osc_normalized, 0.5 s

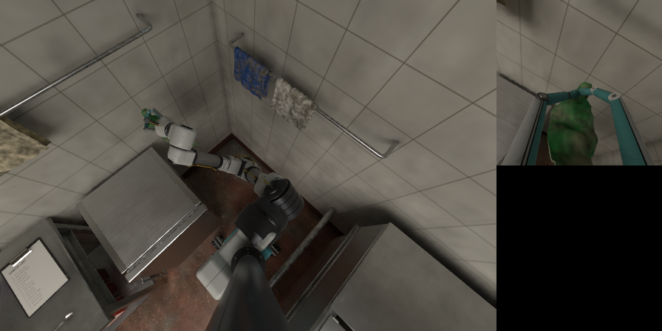R 688 -95 438, 91 12 -41, 11 -99 -6, 0, tips 0 -3 200, 6 2 201, -2 8 201. Base. Camera 15 -46 1174, 25 -25 -93, -71 -70 0

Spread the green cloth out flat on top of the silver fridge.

[0.020, -0.128, -0.731, 0.000, 0.010, -0.146, 0.83, 0.000, 0.000, 0.000, 0.000, 0.000, 0.000, 0.000, 0.000, 0.000, 0.000, 0.000, 0.000]
